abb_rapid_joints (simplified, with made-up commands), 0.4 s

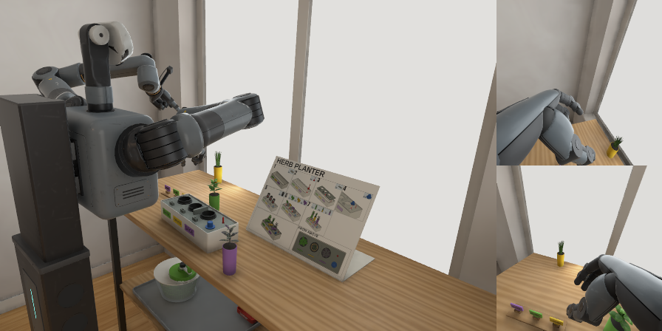R joints 100 24 -85 96 -130 63 -57, 493 214 206, 11 48 -87, 99 -11 6, 36, tips 17 20 124, 26 73 125, 6 73 124, -13 41 67. L joints 142 111 -118 129 -118 88 -44, 509 339 412, 70 -9 -71, -13 -99 0, 41, tips 17 -7 124, 27 -85 125, 6 -44 74, -13 -40 67. Torso joints 658. Camera -349 -885 616, 71 64 -29, 68 -73 3
T_ROB_R: MoveAbsJ [99.6,24.3,-85.2,96.2,-129.9,63.0,-56.7], v10, fine, tool0;
T_ROB_R: g_MoveTo 36.0;
T_ROB_R: Set_thumb [17.1,20.5,124.0];
T_ROB_R: Set_index [25.9,73.2,124.7];
T_ROB_R: Set_middle [5.6,72.7,124.4];
T_ROB_R: Set_ring [-13.1,40.6,66.8];
T_ROB_L: MoveAbsJ [141.7,110.6,-117.6,128.7,-117.7,88.0,-43.6], v10, fine, tool0;
T_ROB_L: g_MoveTo 40.6;
T_ROB_L: Set_thumb [16.8,-7.2,123.7];
T_ROB_L: Set_index [27.0,-85.0,125.2];
T_ROB_L: Set_middle [5.6,-43.7,74.4];
T_ROB_L: Set_ring [-13.1,-40.3,66.6];
Set_torso [657.7];

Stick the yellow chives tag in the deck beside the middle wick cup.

T_ROB_R: MoveAbsJ [98.8,23.1,-85.1,95.0,-131.8,62.2,-57.1], v30, fine, tool0;
T_ROB_R: g_MoveTo 35.5;
T_ROB_R: Set_thumb [17.2,20.5,124.0];
T_ROB_R: Set_index [25.8,73.3,124.7];
T_ROB_R: Set_middle [5.6,72.6,125.2];
T_ROB_R: Set_ring [-13.2,40.6,66.9];
T_ROB_L: MoveAbsJ [141.6,110.6,-117.7,128.7,-117.8,87.8,-43.6], v10, fine, tool0;
T_ROB_L: g_MoveTo 40.5;
T_ROB_L: Set_thumb [16.3,-7.1,123.8];
T_ROB_L: Set_index [27.2,-85.5,125.2];
T_ROB_L: Set_middle [5.6,-43.7,74.5];
T_ROB_L: Set_ring [-13.2,-40.4,67.1];
